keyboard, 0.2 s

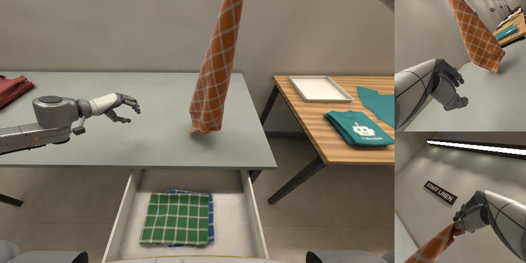R 112 -32 514, -45 63 63, -37 -78 51, 0, tips 17 41 136, 27 55 136, 6 54 137, -11 51 131. L -267 413 448, 35 88 33, -65 48 -59, 37, tips 14 -24 134, 25 -77 135, 6 -77 135, -11 -78 131. Base. Head 0 49. Camera 1362, 0 75 66, 100 0 0

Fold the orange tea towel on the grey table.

R> d42 f22 w5 k1 l1
